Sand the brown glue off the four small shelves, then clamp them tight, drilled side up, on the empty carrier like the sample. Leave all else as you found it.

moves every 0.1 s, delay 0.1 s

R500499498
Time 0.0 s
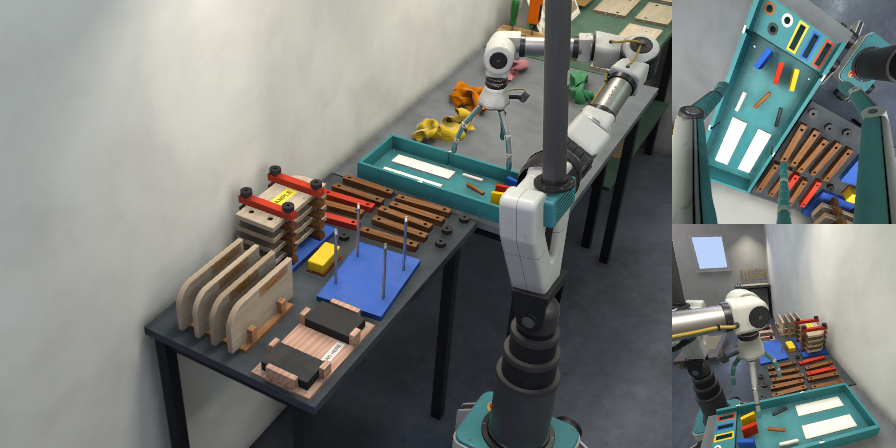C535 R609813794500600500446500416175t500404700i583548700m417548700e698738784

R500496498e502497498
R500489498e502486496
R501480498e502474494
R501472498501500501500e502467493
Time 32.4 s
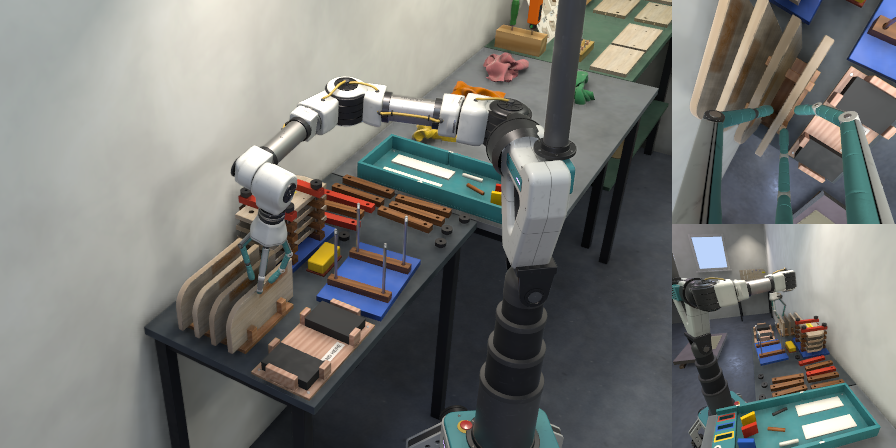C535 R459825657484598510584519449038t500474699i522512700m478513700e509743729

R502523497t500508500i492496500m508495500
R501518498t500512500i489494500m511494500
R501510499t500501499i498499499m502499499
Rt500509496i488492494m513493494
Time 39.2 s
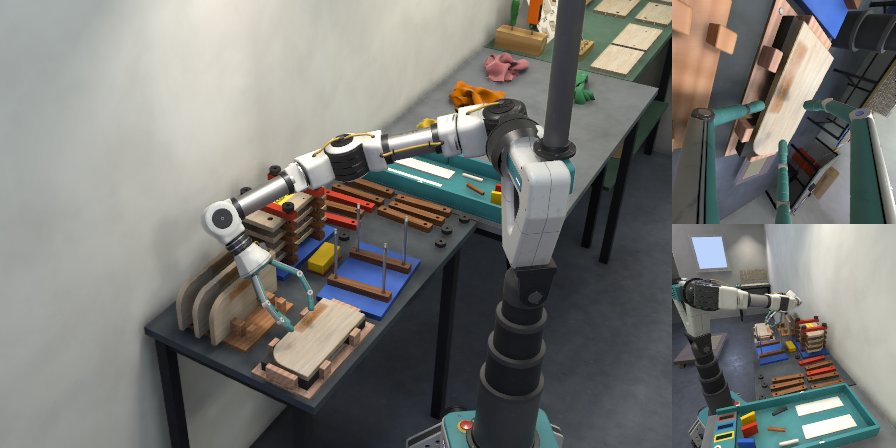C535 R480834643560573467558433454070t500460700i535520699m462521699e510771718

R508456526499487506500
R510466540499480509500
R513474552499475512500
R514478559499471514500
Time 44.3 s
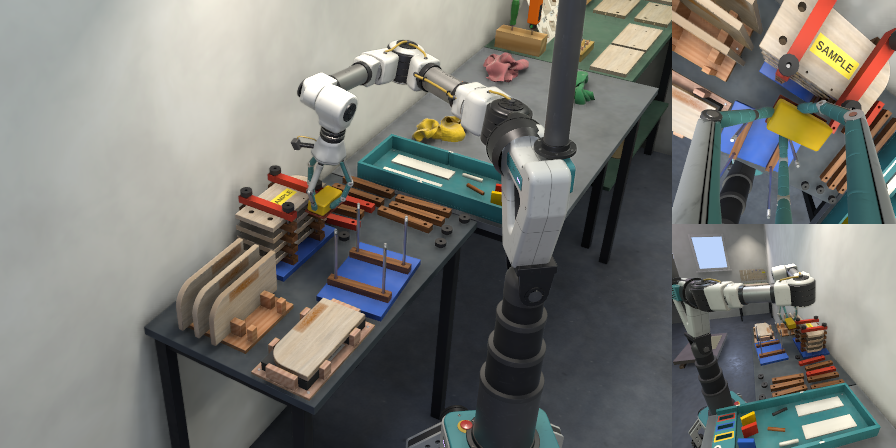C535 R492802715484598508548501588043t500478696i527514698m473515698e546741786

R501469463t500532489i444475473
R501485449
R501499438500501500500t500531489i444475472m556474472
R501505432e458496456
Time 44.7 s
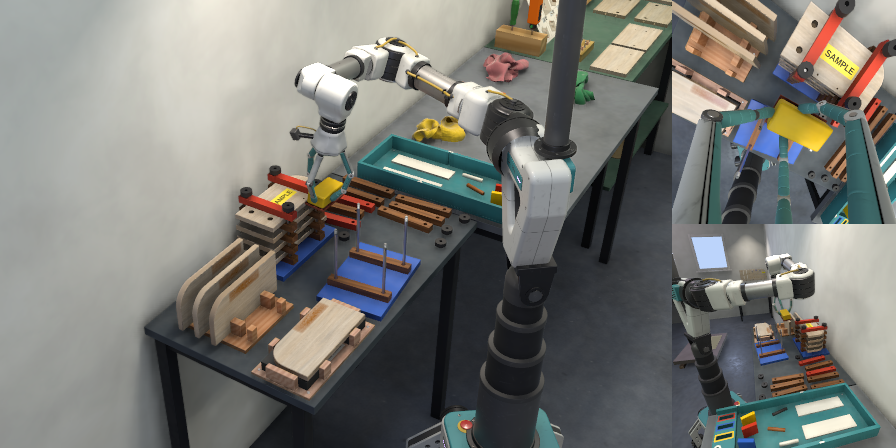C535 R492795700485598509549500587043t500478696i526515698m473515698e534737775

R501508430500501500500e459496452
R501508429500501500500i443475471m557475471e461498447
R501509430e465498446
R501511432500501500500t500529490
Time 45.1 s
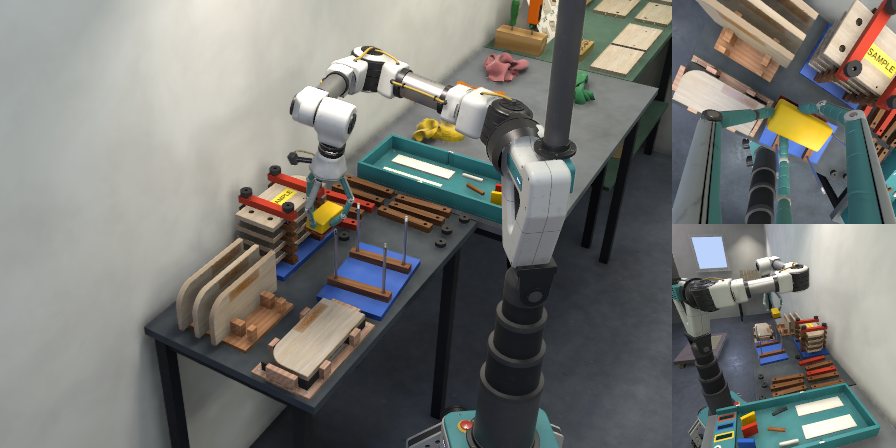C535 R493798676485598509550500586043t500478696i527515698m473516698e520735756

R502518440
R502528451499501500500
R502540468
R501550483499501501500t500528490i442475470m558476471
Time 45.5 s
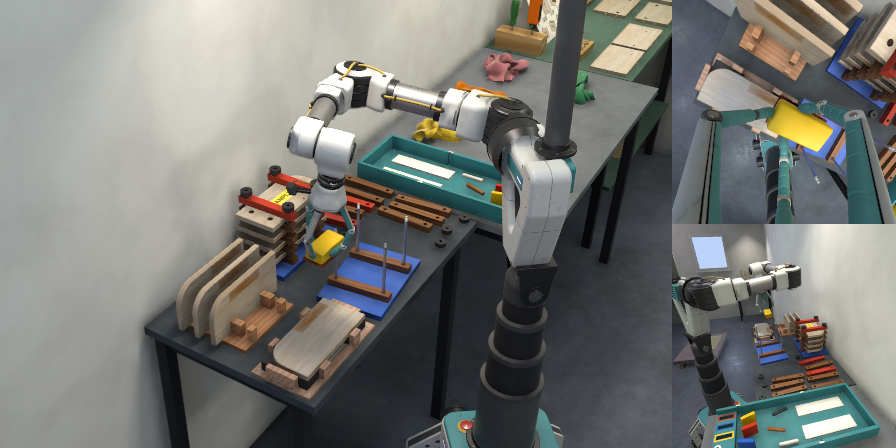C535 R493807658486599509551499586043t500478696i527515698m473516698e512739739

R502559493
R502563498500501500500t500527491i442476471
R502559499i442477471m557476472
R501551499
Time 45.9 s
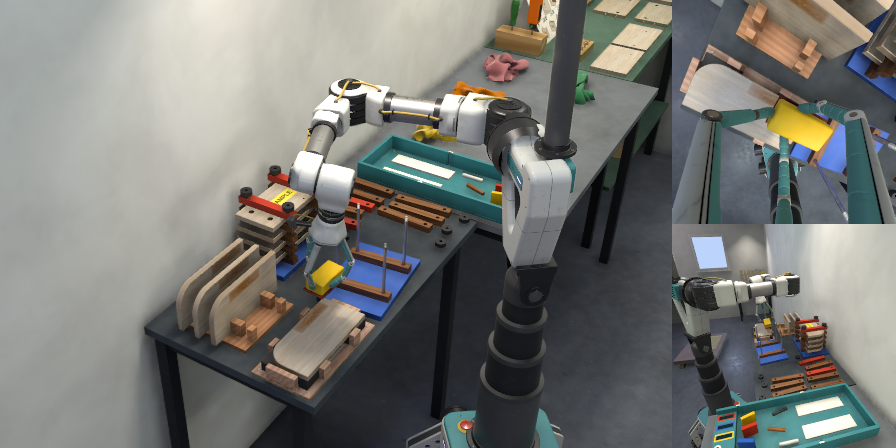C535 R493828657486599510552499585043t500478696i527515698m473516698e511750738

R501537499
R501524499t500526492m558477472
R501511500
hold
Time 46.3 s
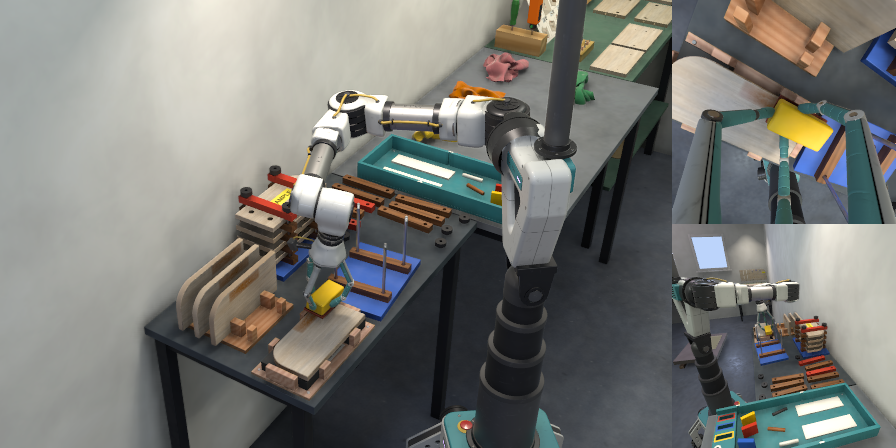C535 R493839657486599509552500585043t500478697i527515698m473516698e512755737

Rt500526492i442478472
hold
R501500499
hold
